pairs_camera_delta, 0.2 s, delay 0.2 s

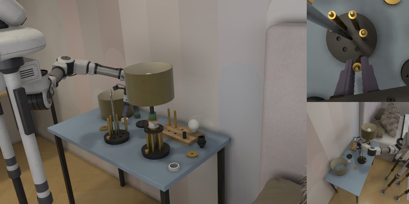R -163 66 1718, -25 90 36, 3 -36 93, 13. Base. Camera 802, -8 -93 -35

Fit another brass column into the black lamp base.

position x=-23 y=+4 z=-5 rotation rx=+0.9 ry=+10.4 rz=+4.0 grip=-13 | base forward=+0 left=+0 turn_left=+0.0
